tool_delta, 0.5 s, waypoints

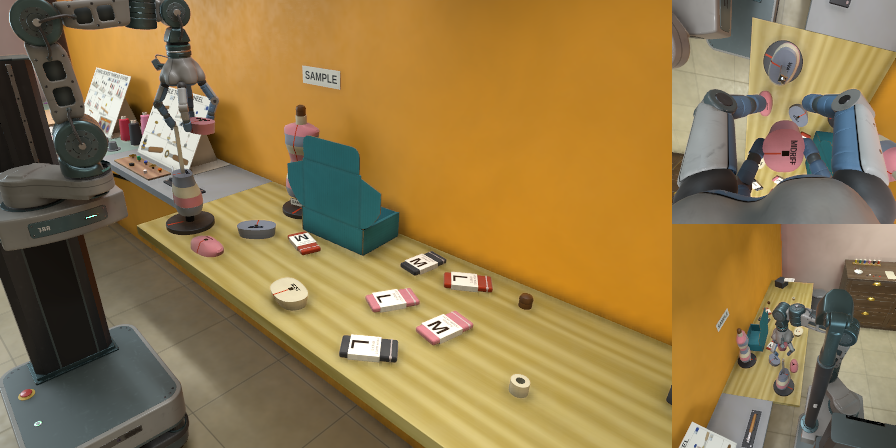R -388 315 1269, 1 100 0, 98 -1 18, 74, tips 0 -44 158, 45 0 158, 0 49 158, -48 0 158. Base. Camera 634, 0 44 90, 100 1 0

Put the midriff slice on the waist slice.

R509471478501499548486i500500500m500471492r528500492 B500500500
